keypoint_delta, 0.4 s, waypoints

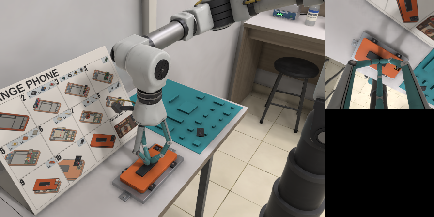R -22 573 585, 0 100 0, 56 0 83, 1, tips 0 -8 199, 6 3 198, -6 3 198. Base. Camera 626, 1 56 83, 100 -3 0

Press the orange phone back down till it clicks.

R502517503496500494503500504t500498501i503502502m497502502 B500500500
